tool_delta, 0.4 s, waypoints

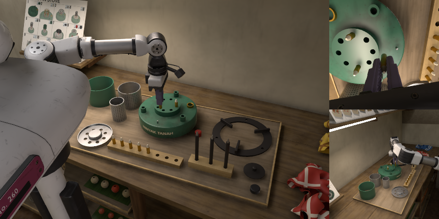R -50 620 895, -1 100 -1, -21 -1 -98, 10. Base. Camera 779, -3 60 80, 100 5 0

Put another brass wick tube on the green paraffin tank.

R490414486501500485490 B500500500
